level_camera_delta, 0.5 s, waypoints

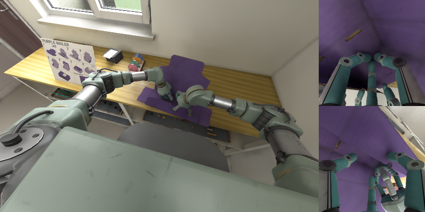R 134 602 386, -14 90 41, -96 -22 15, 76, tips 0 -46 147, 41 24 147, -38 22 147. L 72 642 455, 38 93 -3, 40 -13 91, 11, tips 0 15 147, 10 -5 144, -12 -7 147. Base. Head 15 59. Camera 660, 0 86 51, 100 0 0

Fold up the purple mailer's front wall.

R496491487501501499488t500500500i483492497m500500500 L496515499499500501530t500500500i539481509m500500500 B500500500 E499500
